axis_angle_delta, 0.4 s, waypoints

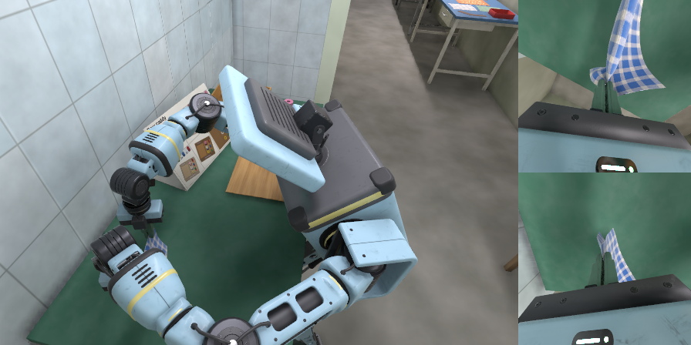R 578 -16 163, -1 1 -100, -100 5 1, 2. L 588 169 163, 1 1 -100, -100 3 -1, 2. Base. Camera 371 554 912, -15 -71 -68, -98 18 3

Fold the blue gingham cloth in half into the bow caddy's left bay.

right position: 1.0 -0.9 1.2; rotation: 0.01 0.00 1.00 12.6; gripper: 0.0
left position: -2.9 -1.2 1.1; rotation: 0.00 0.02 1.00 12.8; gripper: 0.0
base: 0.0 0.0 0.0
